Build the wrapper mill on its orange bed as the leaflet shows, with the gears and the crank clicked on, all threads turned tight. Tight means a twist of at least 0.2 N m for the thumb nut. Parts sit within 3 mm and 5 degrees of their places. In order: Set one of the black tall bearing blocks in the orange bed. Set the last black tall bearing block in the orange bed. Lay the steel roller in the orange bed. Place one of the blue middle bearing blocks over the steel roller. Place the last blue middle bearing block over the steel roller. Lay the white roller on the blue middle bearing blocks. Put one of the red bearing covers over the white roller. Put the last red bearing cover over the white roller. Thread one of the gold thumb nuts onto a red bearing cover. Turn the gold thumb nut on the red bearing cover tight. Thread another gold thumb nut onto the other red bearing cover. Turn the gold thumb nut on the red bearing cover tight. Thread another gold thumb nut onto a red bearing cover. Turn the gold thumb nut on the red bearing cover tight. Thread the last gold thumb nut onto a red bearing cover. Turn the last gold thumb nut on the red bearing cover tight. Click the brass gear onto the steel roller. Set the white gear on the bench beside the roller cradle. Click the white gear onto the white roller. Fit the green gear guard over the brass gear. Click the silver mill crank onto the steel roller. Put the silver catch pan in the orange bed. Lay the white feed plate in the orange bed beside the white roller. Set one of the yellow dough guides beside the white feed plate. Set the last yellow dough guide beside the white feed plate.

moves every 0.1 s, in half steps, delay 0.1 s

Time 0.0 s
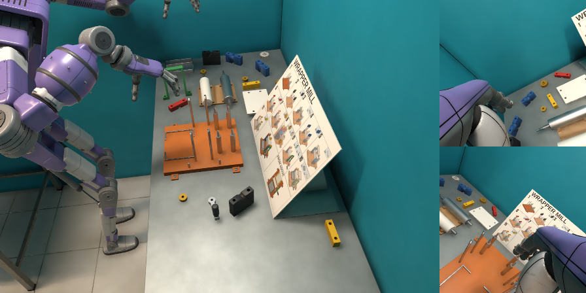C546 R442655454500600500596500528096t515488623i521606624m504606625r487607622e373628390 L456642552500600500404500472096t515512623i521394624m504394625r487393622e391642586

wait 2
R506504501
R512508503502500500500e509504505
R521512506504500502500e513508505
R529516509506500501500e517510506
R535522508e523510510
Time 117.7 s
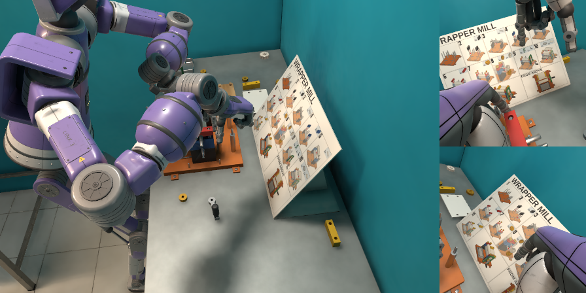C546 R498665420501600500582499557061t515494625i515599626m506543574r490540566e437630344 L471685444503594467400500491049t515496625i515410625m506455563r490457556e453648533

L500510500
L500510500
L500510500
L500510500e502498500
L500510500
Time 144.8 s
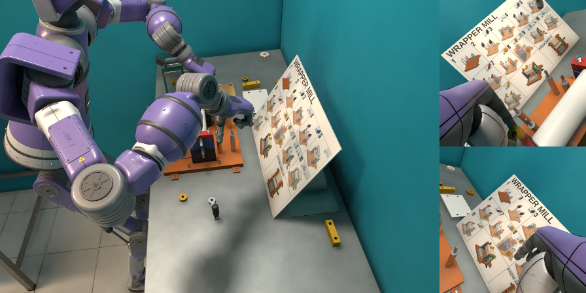C546 R498665420501600500582499557061t515494625i515599626m506543574r490540566e437630344 L474684486500600500403500526007t516469624i515437625m506457570r490460561e428642566

L502500500500502500500
L502500500500516500500m500500497r500499497
L502500500500530500500
L502500500500538500500m500500497r500499498
L500500500500540500500
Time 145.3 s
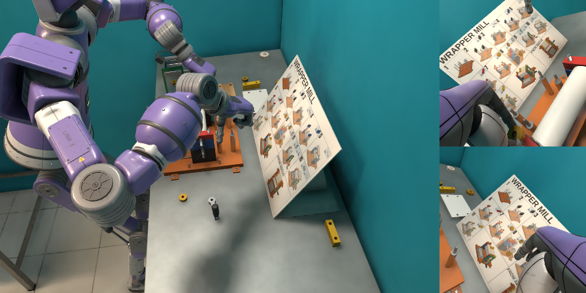C546 R498665420501600500582499557061t515494625i515599626m506543574r490540566e437630344 L474684486500600500408500539007t516469624i515437625m506456566r490459557e426641567

L500500500500540500500
L502500500500540500500t504462481m500499498r500498499
L502500500500540500500e495476510
L500500500500540500500
L500500500500540502500
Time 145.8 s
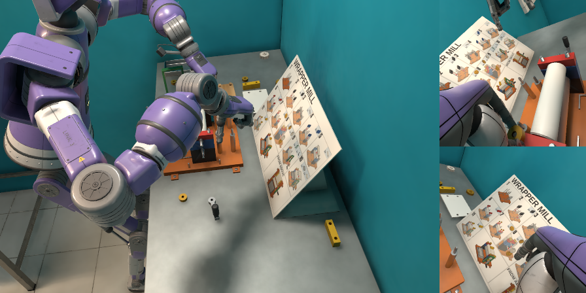C546 R498665420501600500582499557061t515494625i515599626m506543574r490540566e437630344 L474684486500600500428500569008t516469624i515437625m506455563r490457556e423636571

L500500498500538502500
L500500498498538500500
L500498500498538500500
L500498500500540500500
L500500498502540500500
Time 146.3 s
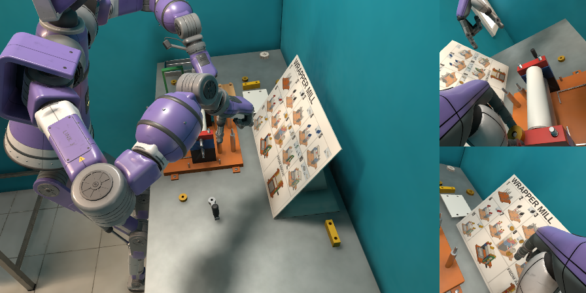C546 R498665420501600500582499557061t515494625i515599626m506543574r490540566e437630344 L474684486500600499456500590008t516469624i515436625m506455562r490457555e424633571

L500500500500540500500
L500500500500540500500
L500500500500538500500
L500498500500538500500
L500500500500540500500
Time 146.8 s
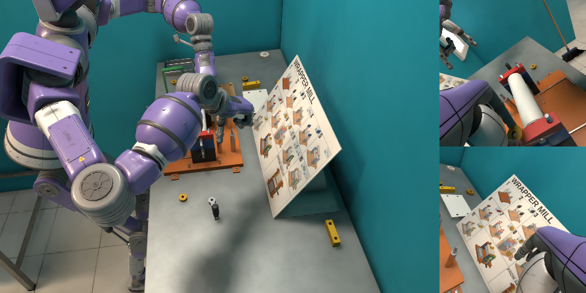C546 R498665420501600500582499557061t515494625i515599626m506543574r490540566e437630344 L474684486500600499489501599008t516469624i515436625m506455562r490457555e428634569

L500500498502540500500
L500498498502540500500
L500498500500540500500
L500500500500540500500e527498481
L500500500500538500500
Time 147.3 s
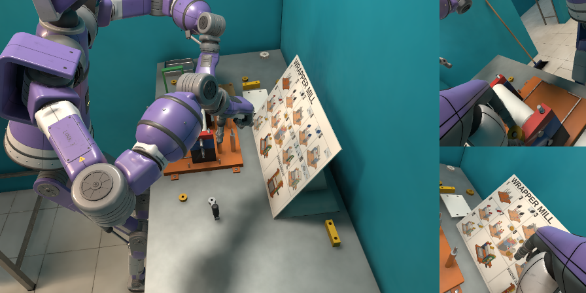C546 R499665420501600500582499557061t515494625i515599626m506543574r490540566e437630344 L474684486500600500529500596008t516469624i515437625m506455562r490457555e435635563

L498498500500538500500
L500498500500538500500
L500500500502538500500
L498498500502538500500
L498498500500540500500
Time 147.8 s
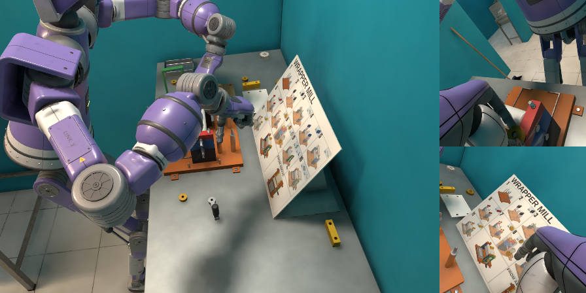C546 R498665420501600500582499557061t515494625i515599626m506543574r490540566e437630344 L474684486500600500557500582008t516469624i515436625m506455562r490457555e441635558

L500500500500540500500
L498500500502540500500
L498498500502540500500e525492473
L500498500500540500500
L498500500500538500500
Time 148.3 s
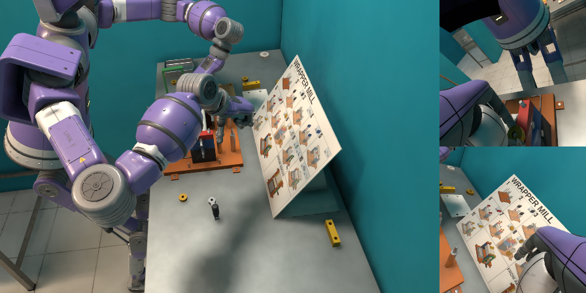C546 R499665420501600500582499557061t515494625i515599626m506543574r490540566e437630344 L474684486500600500584500554008t517469624i515436625m506455562r490457555e448635550

L498498500500538500500t502462481i508539479
L498498502502538500500
L498500502502540500500
L498500502500538500500e519482475
L498498502500530500500
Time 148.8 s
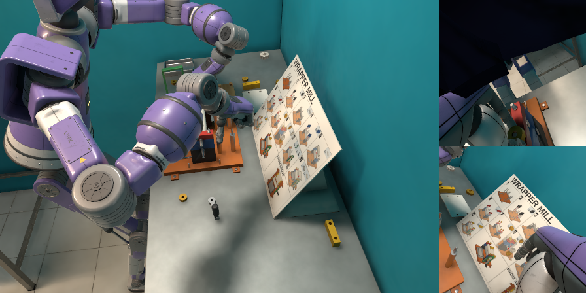C546 R499665419501600500582499557061t515494625i515599626m506543574r490540566e437630344 L474684486500600500597500526008t517469624i515437625m506455562r490457555e452635544

L498498502500520500500e513478489
L498500502502514500500
L500498502502514500500e508482492
L500498502500514500500t499462481
L498500502500514500500e506482494
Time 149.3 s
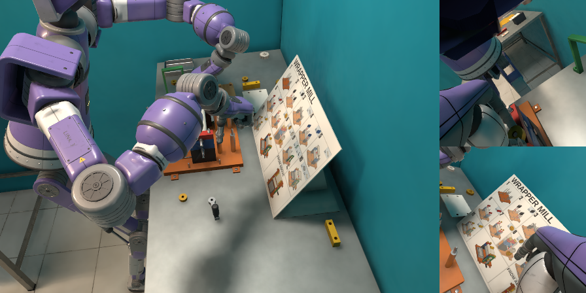C546 R498665419501600500582499557061t515494625i515599626m506543574r490540566e437630344 L474684486499600500600501509008t518469624i515436625m506455562r490457555e455630541

L498500502500512500500
L500498502500512500500
L500498502500514500500e506490494
L500500500500496500500
hold
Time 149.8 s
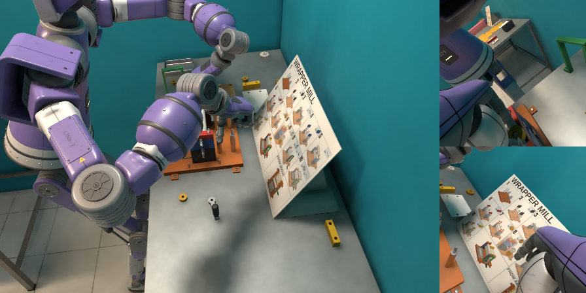C546 R498665420501600500582499557061t515494625i515599626m506543574r490540566e437630344 L474684486499600500600501499008t518469624i515436625m506455562r490457555e457628539

hold
hold
Lt498462481i508540478
L498500500500506500500
L498500500500520500500
L498500500500532500500e511478481
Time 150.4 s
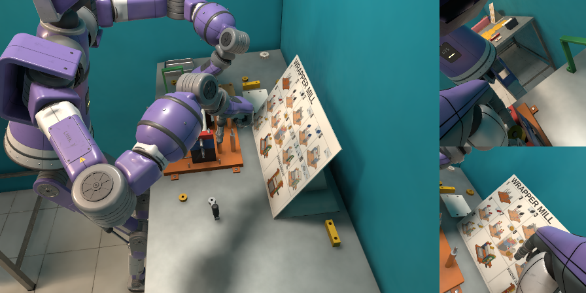C546 R498665420501600500582499557061t515494625i515599626m506543574r490540566e437630344 L474684486499600500600501501008t517469624i515436625m506455562r490457555e456627540

L500500500500536500500e515466477
L500500500500534500500e513468479
L500500500500520500500
hold
Lt495462481
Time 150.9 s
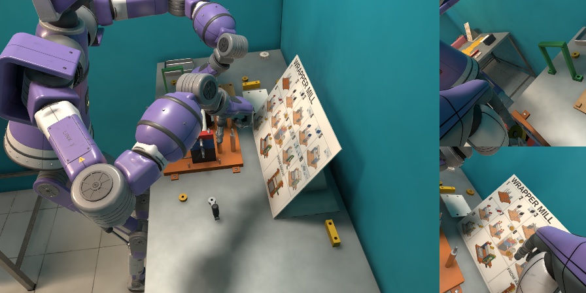C546 R498665420501600500582499557061t515494625i515599626m506543574r490540566e437630344 L474684486499600500598501478008t519469624i515436625m506455562r490457555e459622535

hold
Lt496474490i505528489
L500498502t499494498i501507498e502490498
Lt500501500i500499500e502484498
L500498500t500501500i500499500
L500496500t499501500i500499500e502484498
L500494500t499502500i500498500
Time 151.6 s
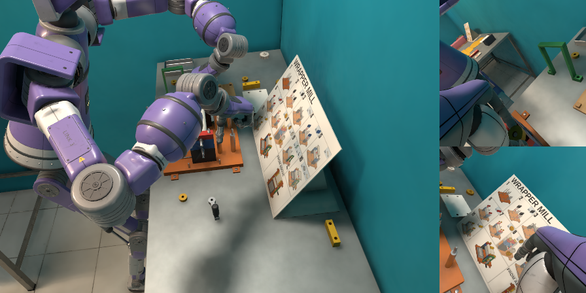C546 R498665420501600500582499557061t515494625i515599626m506543574r490540566e437630344 L474684486499600500597501478011t520471624i515434626m506455562r490457555e459620535

L500492500t498508500i500494500m500500502r500501502
Lt497510500i500492500m500501506r500501505
Lt497506500i500496500r500501505
Lt497501500m500500506r500501505
Li500501500m500500506r500501505
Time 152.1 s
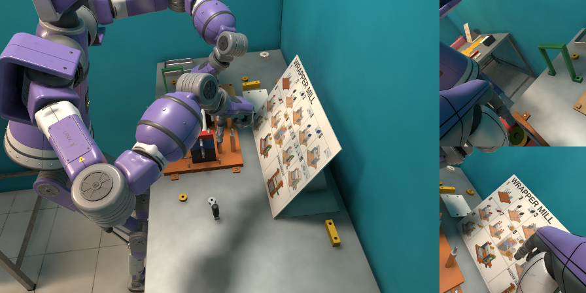C546 R498665420501600500582499557061t515494625i515599626m506543574r490540566e437630344 L474683486499600500597501477024t517480625i515426626m506456567r490458560e460618535

R496504498500496500500t500504500i500497500 L500494500t499503500i500497500m500500505r500501504
R482516495500484500500t500509500i500491500 L500478500t500509500i500492500m500500502r500501503
R464532490500472500500t500511500i500489500 L502464504500494500500i500492500m500500502
R447550487500458500500t500511500i500490500 L509466517500480500500m500500501
R437560485500450500500t500501500i500499500 L516480533502466500500
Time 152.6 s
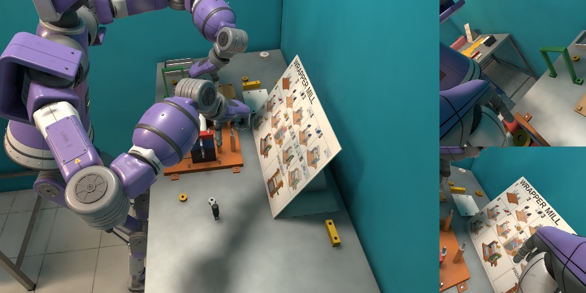C546 R495668418501600500576500565049t515503625i515590626m506543574r490540566e434630342 L474678486499600500598501479033t515486625i515420626m506457573r490460566e459616536

R431566482500444500500t500509500i500492500m500500498r500500499 L523500547500450500500e478498545
R431564482500442500500t500501500i500498500m500501500r500500501 L527518554500442500500e473506549
R431564482500442502500t500502500i500497500m500500501r500500501 L531526556500438500500e469512548
R431564480500444502500t500502500i500497500m500500501 L531526556500438500500e469514546
R433564480500444500500t500514498i501485498m500500498r500500498 L531524556500438500500e468514544
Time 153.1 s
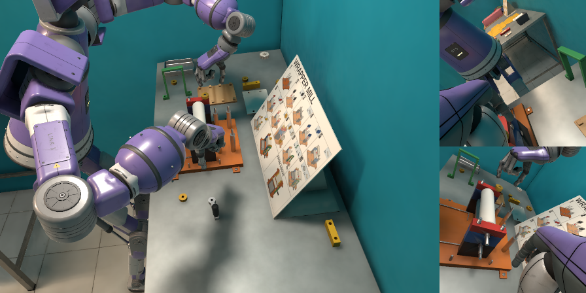C546 R477685414500600500536500593038t515510625i515583626m506544574r490540566e422628336 L480679498499600500597501522036t515488625i515418626m506457574r490460566e454617547

R433566480500442500500t500501500i500500499m501500500r501500500 L529526558500436500500e468514542
R435562482500444500500t500498500m500500501 L529524558500436498500
R439558485500450500500m500500501r500500501 L529526556500438498500
R451546487498458500500 L529524556500438500500
R464534490498470500500 L531524558500438500500
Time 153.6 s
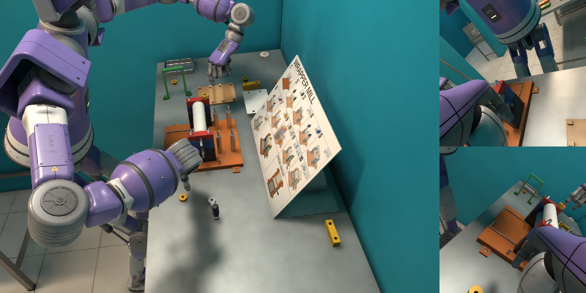C546 R460701409500600500488500599034t515513625i515581625m506544574r491540566e418630335 L488686512499600500570501571036t515488625i515418626m506457574r490460566e445620557

R484516495500484500500 L529526558500438500500e468506528
R494506498 L531526558502436498500
L531524556502438498500
L529524556500438500500
L529524556500438498500
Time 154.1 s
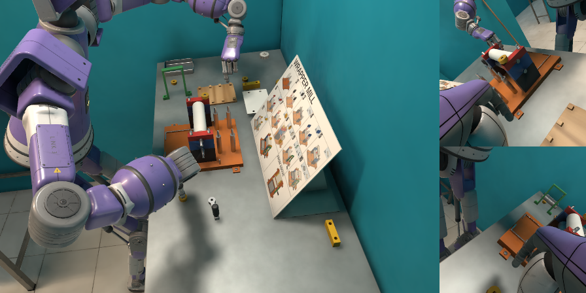C546 R455705408500600500474500597035t515512625i515582625m506544574r490540566e418631335 L496692527499600500520500598036t515488625i515418626m506457574r490460566e437623565

L529524558500436498500
L529524556500438498500e475502519
L529524556500438500500e479500515
L531524556500438500500e483502511
L531524556500438498500
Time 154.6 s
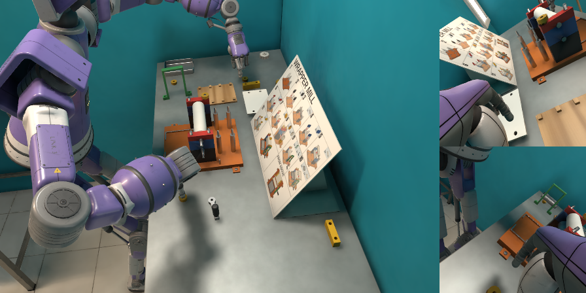C546 R455705408500600500474500597035t515512625i515582625m506544574r490540566e418632335 L504698542500600500465500594036t515488625i515418626m506457574r490460566e430625569

L529524554502440498500
L525524549502444500500
L522518541500454498500
L514512529500468498500
L507506514500484500500
